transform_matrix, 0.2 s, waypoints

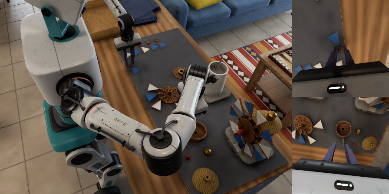R 410 -301 980, 0 0 -100, 0 -100 0, 38. L 348 208 866, 0 0 -100, -100 0 0, 26. Base. Camera 78 -693 1770, 23 56 -79, 92 -38 -1
right matrix: 1.000 0.000 -0.002 0.410 0.000 -1.000 -0.002 -0.301 -0.002 0.002 -1.000 0.980; gripper: 0.038
left matrix: -0.002 -1.000 0.002 0.348 -1.000 0.002 0.001 0.208 -0.001 -0.002 -1.000 0.866; gripper: 0.026
base: 0.000 0.000 0.000

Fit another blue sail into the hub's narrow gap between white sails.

right matrix: 1.000 0.001 0.011 0.410 0.001 -1.000 0.000 -0.301 0.011 0.000 -1.000 0.980
left matrix: -0.001 -1.000 0.002 0.348 -1.000 0.001 0.001 0.207 -0.001 -0.002 -1.000 0.863
